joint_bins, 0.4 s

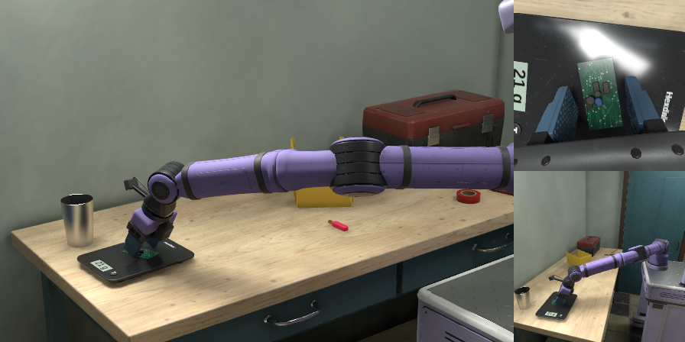R joints 114 -84 118 43 -121 -46 10, 885 599 41, 48 17 -86, 35 -94 1, 54. Camera -726 1382 793, 78 -54 -31, -57 -82 -2

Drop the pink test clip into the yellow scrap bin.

127 130 128 131 129 128 126 146
